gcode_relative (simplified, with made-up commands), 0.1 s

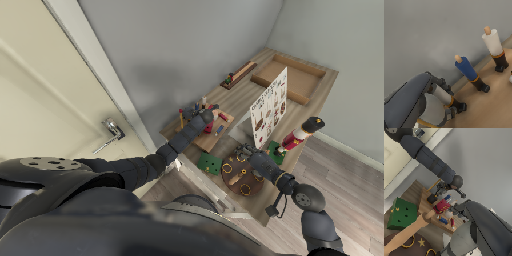R 366 -141 155, 39 26 -88, 49 75 44, 96, tips 15 -12 123, 21 106 124, 4 106 125, -13 107 122, -28 104 102. L 588 182 64, 11 18 -98, -53 -82 -21, 19, tips 15 -29 124, 24 -64 125, 6 -63 125, -10 -40 65, -21 -39 58. Base. Head 17 56. Camera 118 21 696, 53 16 -83, 29 -96 0

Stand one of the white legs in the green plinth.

T2 G91 G1 X-0.1 Y-0.2 Z1.3 A0.0 B0.0 C0.0 S3.3
T2 M100 (thumb) -0.1 1.3 0.9
T2 M100 (ring) 0.0 0.0 -1.7
T2 M100 (little) 0.2 0.0 -1.5
